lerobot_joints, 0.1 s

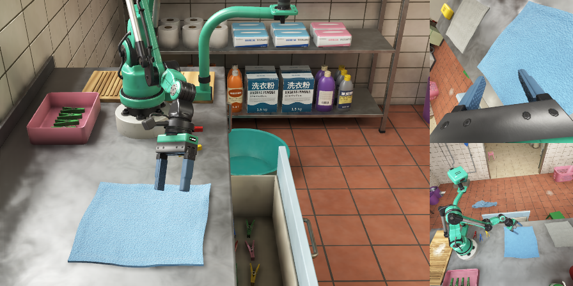R joints -24 25 147 -26 57 -106, 383 99 84, 65 -11 -76, -55 -76 -35, 56. Camera 1176 177 644, -86 0 -51, 1 100 0
{"j1.pos": -24.1, "j2.pos": 24.5, "j3.pos": 146.6, "j4.pos": -26.0, "j5.pos": 57.1, "j6.pos": -105.6, "grip.pos": 74}

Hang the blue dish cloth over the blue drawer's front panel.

{"j1.pos": -24.8, "j2.pos": 35.8, "j3.pos": 156.0, "j4.pos": -28.1, "j5.pos": 53.1, "j6.pos": -131.5, "grip.pos": 74}
